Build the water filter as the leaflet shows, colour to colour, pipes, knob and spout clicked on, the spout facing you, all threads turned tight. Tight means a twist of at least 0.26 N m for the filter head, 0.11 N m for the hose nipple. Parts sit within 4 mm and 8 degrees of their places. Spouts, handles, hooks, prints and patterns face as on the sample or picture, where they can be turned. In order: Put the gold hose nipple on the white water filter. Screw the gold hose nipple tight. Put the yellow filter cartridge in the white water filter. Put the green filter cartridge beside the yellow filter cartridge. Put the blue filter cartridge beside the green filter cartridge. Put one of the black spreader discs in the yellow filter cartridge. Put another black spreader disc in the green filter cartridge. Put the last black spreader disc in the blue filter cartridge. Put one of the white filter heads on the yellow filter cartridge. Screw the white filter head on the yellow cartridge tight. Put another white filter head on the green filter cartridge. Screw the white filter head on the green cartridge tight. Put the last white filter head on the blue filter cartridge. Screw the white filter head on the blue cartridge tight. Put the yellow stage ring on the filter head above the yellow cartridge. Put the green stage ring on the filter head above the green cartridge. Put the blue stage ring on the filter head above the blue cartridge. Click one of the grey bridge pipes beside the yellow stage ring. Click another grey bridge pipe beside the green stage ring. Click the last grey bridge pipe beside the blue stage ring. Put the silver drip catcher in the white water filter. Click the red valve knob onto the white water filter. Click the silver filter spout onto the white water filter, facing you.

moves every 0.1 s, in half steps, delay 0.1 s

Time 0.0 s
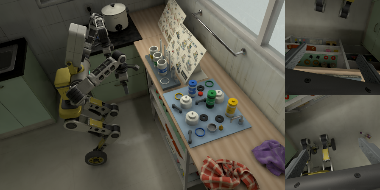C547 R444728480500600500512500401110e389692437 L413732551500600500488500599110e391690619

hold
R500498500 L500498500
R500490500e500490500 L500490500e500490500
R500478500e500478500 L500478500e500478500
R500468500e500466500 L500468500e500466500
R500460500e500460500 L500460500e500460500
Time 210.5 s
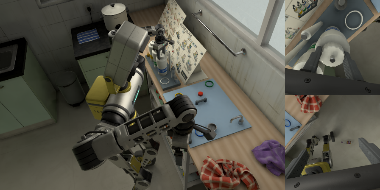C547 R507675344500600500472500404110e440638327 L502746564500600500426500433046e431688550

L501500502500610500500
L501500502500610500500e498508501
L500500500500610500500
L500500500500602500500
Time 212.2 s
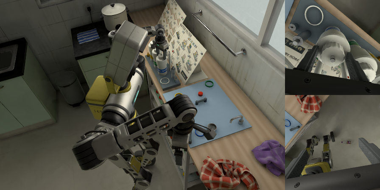C547 R507674344500600500472500404110e440638327 L502746564500600500438500578060e431689550

hold
L500486500e500504500
L501470497e500502500
L505454488500496500500
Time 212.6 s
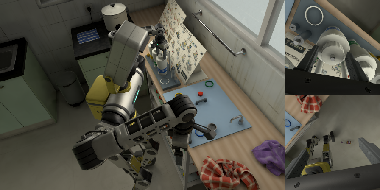C547 R507674344500600500472500404110e440638327 L502743563500600500438500579060e431689550

L508446474500492500500
L519452452500486500500
L528470433500478500500
L534500418498474501500
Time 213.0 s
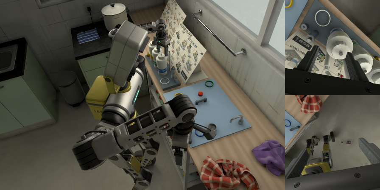C547 R507674344500600500472500404110e440638327 L506733554500600501430500571060e434686552

L534528411498474501500e538506518
L535552416500474500500
L533568421499476498516
L531576425499476498500
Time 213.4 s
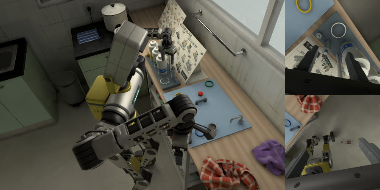C547 R507674344500600500472500404110e440638327 L513743535500600500418500557074e444687555

L529580426500476500500
L530582428498478501500
L530582428497478499500e591514510
L528580429499478498500e595520505
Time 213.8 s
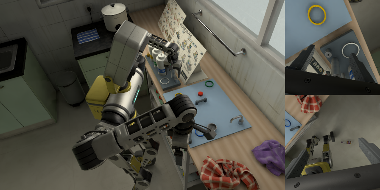C547 R507674344500600500472500404110e440638327 L519761519499600500409499542076e462688558

L527578431499478498500e601524495
L525574439500480500500
L521566449500484500500
L516548463499488498500
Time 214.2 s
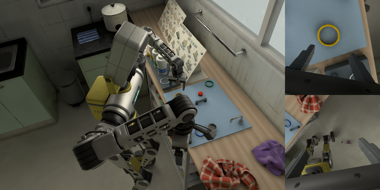C547 R507674344500600500472500404110e440638327 L524776507499600500405499530076e478692557

L509532479499492498500
L502514492
L501504497
hold
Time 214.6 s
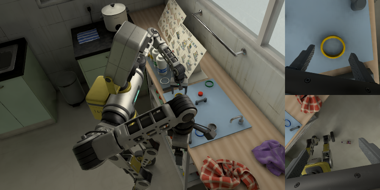C547 R507674344500600500472500404110e440638327 L526782503500600500403500526076e488694555

hold
L500514500
L499528498
L499532498
L499530498
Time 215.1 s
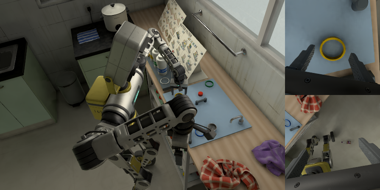C547 R507674344500600500472500404110e440638327 L526785503500600500403500526076e490696554

L499520498
L500506500
hold
L500498500500500500477
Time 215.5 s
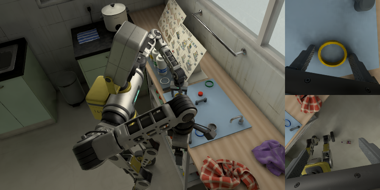C547 R507674344500600500472500404110e440638327 L526789503500600500403500526076e491696554

hold
L500500500
hold
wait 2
L499486503
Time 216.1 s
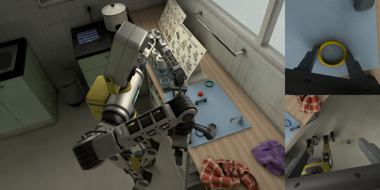C547 R507674344500600500472500404110e440638327 L526789503500600500403500526059e491696554

L499468505
L494448517
L488434532
L482426549
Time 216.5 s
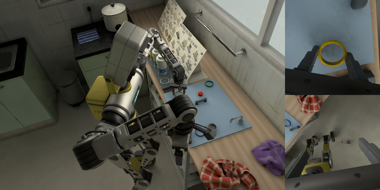C547 R507674344500600500472500404110e440638327 L525782504500600500403500526059e486694556

L477422564e400476514
L473422573e388484506
L472424576
L471426579
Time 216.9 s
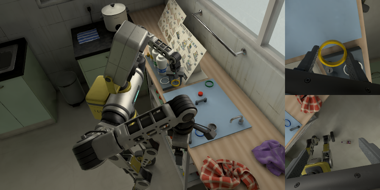C547 R507674344500600500472500404110e440638327 L520764519501600499403501526059e459688558

L472424580
L472424580e428496483
L471426579e442500483
L472430580e452498484
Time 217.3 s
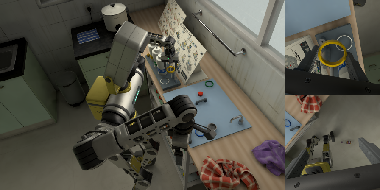C547 R507674344500600500472500404110e440638327 L514749534500600499403501526059e446686556

L470436584e459498484
L468452590
L467468595
L465484601
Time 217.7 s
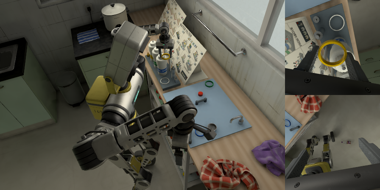C547 R507674344500600500472500404110e440638327 L507734555500600499403501526059e435686552

L463494604503500501500
L461500605e491504496
L461500605e504506502
L462502607e513502506
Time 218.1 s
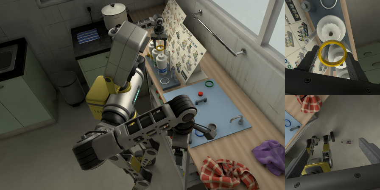C547 R507674344500600500472500404110e440638327 L499733578500600499403501526059e433686551

L464502606e518498508
L467502595e525498511
L471504581e529500514
L479506560
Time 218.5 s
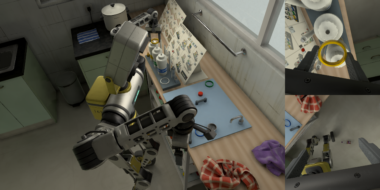C547 R507674344500600500472500404110e440638327 L491733599500600499403501526059e438686553

L490506538
L497504518
hold
hold
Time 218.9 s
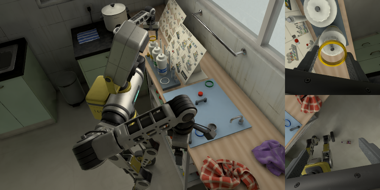C547 R507674344500600500472500404110e440638327 L489734607500600500403500526059e440686554

hold
hold
L502508499
L502518499
L502528499
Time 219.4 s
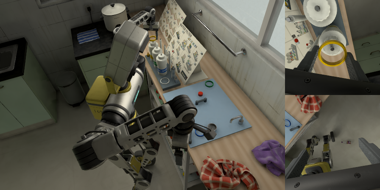C547 R507674344500600500472500404110e440638327 L489735606500600500403500526059e440686554

L500534500
L500538500
L500538500
L500530500
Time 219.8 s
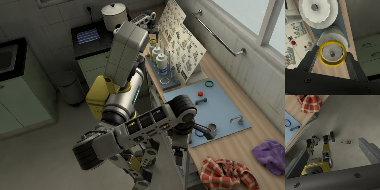C547 R507674344500600500472500404110e440638327 L489743606500600500403500526059e440689554

L500518500
L500508500
hold
hold
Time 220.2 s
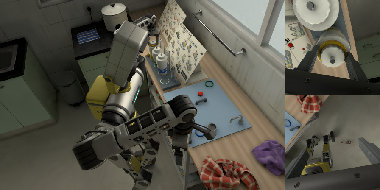C547 R507674344500600500472500404110e440638327 L489746606500600500403500526059e440689554

L500500500500500500513
hold
hold
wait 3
L500488500
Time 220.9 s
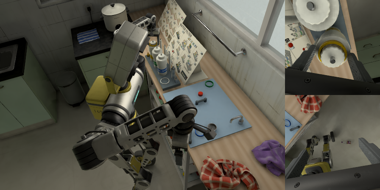C547 R507674344500600500472500404110e440638327 L489746606500600500403500526072e439689554

L502472499e504494502
L509456492500498500500e503492501
L520450482501494502500
L538454466501490502500
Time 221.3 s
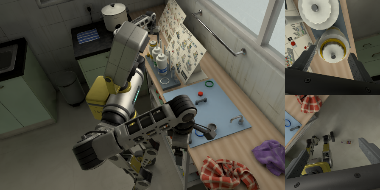C547 R507674344500600500472500404110e440638327 L490739605500600500403500525072e440687554

L556466449501484502500
L568482433501480502500
L575494425503478501500e520500507
L575500418503476501500e526504508
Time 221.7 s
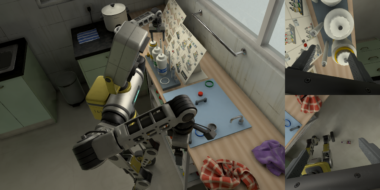C547 R507674344500600500472500404110e440638327 L503733593498600502401498512072e443685555

L572502413503476501500e530502508
L566502409503476501500e533502509
L562500407502476499500
L558502404502478499500
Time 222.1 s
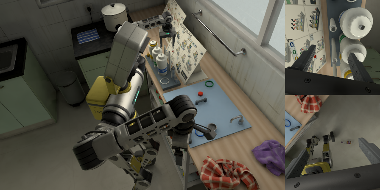C547 R507674344500600500472500404110e440638327 L518733574497600504400497495072e450685557

L552504401501478502500
L549504400501478502500
L548506399502478499500
L549506400502478499500
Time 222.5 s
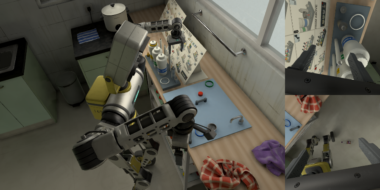C547 R507674344500600500472500404110e440638327 L529734553496600506402497478072e462685558

L552508401503478501500
L560508408503476501500
L568508417503476501500
L581510435502478499500
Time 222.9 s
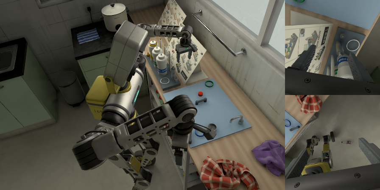C547 R507674344500600500472500404110e440638327 L539735534495600507407497464072e476688558

L592512452502478499500
L600516473504480500500
L603520491504482500504
L596534507503486498500e573514458
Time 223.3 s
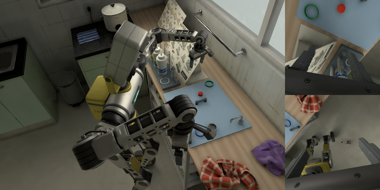C547 R507674344500600500472500404110e440638327 L561739523493599509414498448072e504696548

L585550516502488499500e559510459
L568568519502492499500e546518464
L551586517501494497500e530530471
L536600514502496496500e519534477
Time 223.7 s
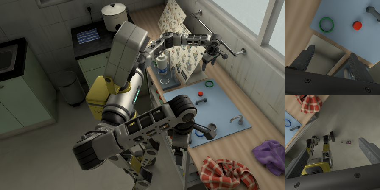C547 R507674344500600500472500404110e440638327 L577749524491599509419498442076e513698541

L522606510e514534480
L511600507e512530484
L506586506
L502562503
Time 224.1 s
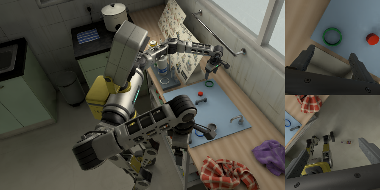C547 R507674344500600500472500404110e440638327 L583773526492599510420500440076e518707535

L498540501
L498520501
L500506500
hold
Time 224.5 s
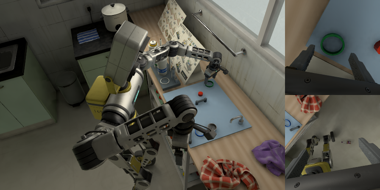C547 R507674344500600500472500404110e440638327 L583780527493599510420500440076e518709534

hold
L501514502
L503532501
L502540499
